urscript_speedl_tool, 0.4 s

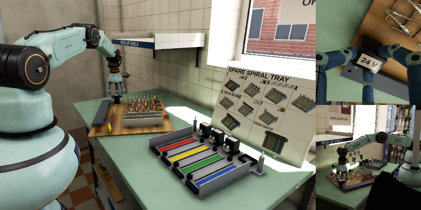R -268 388 1221, 0 100 0, 12 0 -99, 33, tips 0 -25 145, 22 12 145, -22 12 145. Base. Camera 451, 0 35 94, 100 0 0

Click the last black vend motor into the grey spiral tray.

speedl(in_tool([-0.039, 0.023, -0.102, 0.00, 0.00, 0.00]), a=5)
rq_move(222)
set_thumb([0.000, -0.003, 0.002])
set_index([0.000, 0.002, 0.002])
set_middle([-0.001, 0.003, 0.000])
set_base([0.000, 0.000, 0.000])
